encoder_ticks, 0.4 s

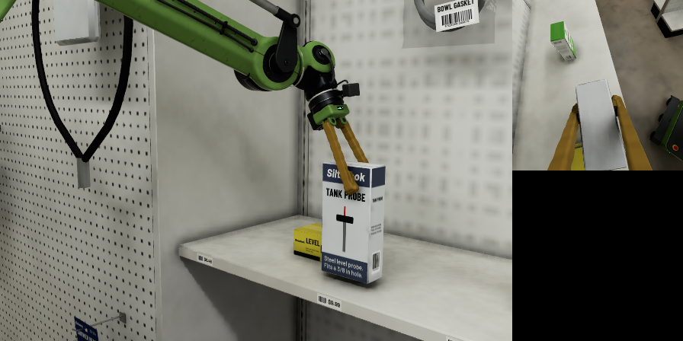R joints 60 35 112 -28 82 77, 363 -797 196, -35 -35 -87, -71 71 0, 54. Torso joints 313. Camera -648 -596 373, 99 0 -15, 0 -100 0
2736,2447,3327,1727,2980,2922,54,313

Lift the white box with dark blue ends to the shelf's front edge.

2737,2444,3344,1728,2983,2922,50,313
